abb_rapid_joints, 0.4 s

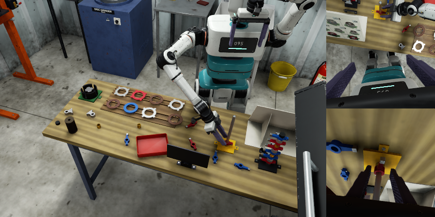R joints 95 32 -131 92 -51 19 132, 512 -61 48, 17 58 -80, -96 27 0, 47. L joints 155 5 -105 74 -26 103 -113, 305 -13 533, 0 0 -100, 0 -100 0, 128. Torso joints 402. Base. Camera 1437 -371 1186, -71 -3 -70, -4 100 0
T_ROB_R: MoveAbsJ [95.5,32.4,-131.3,91.6,-50.7,19.2,131.8], vmax, fine, tool0;
T_ROB_R: g_MoveTo 47.2;
T_ROB_L: MoveAbsJ [155.1,5.1,-104.8,73.6,-26.0,103.0,-112.6], vmax, fine, tool0;
T_ROB_L: g_MoveTo 128.0;
Set_torso [402.4];
Set_base [0.0,0.0,0.0];

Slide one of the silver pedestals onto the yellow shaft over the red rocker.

T_ROB_R: MoveAbsJ [96.8,49.5,-128.7,103.5,-53.1,31.0,115.5], vmax, fine, tool0;
T_ROB_R: g_MoveTo 76.2;
T_ROB_L: MoveAbsJ [155.1,5.2,-104.8,73.7,-26.1,102.9,-112.6], vmax, fine, tool0;
